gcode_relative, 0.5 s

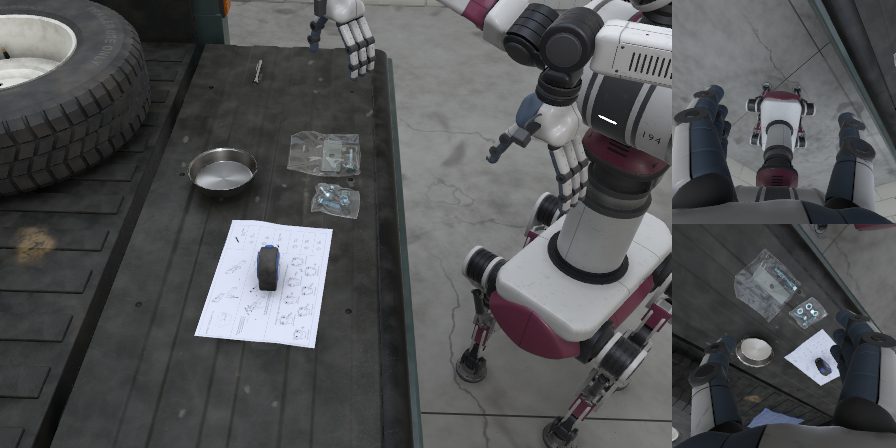R 476 -465 284, 0 0 -100, -2 100 0, 116, tips 0 -68 146, 23 66 147, 0 66 147, -23 66 147. L 490 4 263, 0 0 -100, 0 -100 0, 126, tips 0 76 145, 23 -74 147, 0 -74 147, -23 -74 147. Camera 1270 353 882, -51 -53 -68, -73 69 2

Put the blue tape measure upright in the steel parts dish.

T1 G91 G1 X79.7 Y41.1 Z-39.0 A0.7 B-1.8 C12.1 S84.2
T1 M100 (thumb) 0.0 8.4 0.2
T1 M100 (index) 0.0 -17.3 -0.1
T1 M100 (middle) 0.0 -17.3 -0.1
T1 M100 (ring) 0.0 -17.3 -0.1
